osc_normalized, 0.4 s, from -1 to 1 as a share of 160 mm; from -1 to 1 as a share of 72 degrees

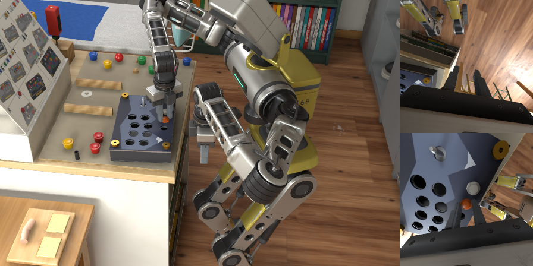R 317 -106 942, 0 0 -100, -96 -27 0, 24. L 279 179 1017, 0 0 -100, 29 96 0, 34. Base. Camera 677 1253 2071, -26 -72 -65, -95 31 4

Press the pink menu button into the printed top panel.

[-0.092, -0.252, 0.133, 0.000, 0.000, 0.000, 0.55, 0.000, 0.000, 0.000, 0.000, 0.000, 0.000, 0.38, 0.000, 0.000, 0.000]
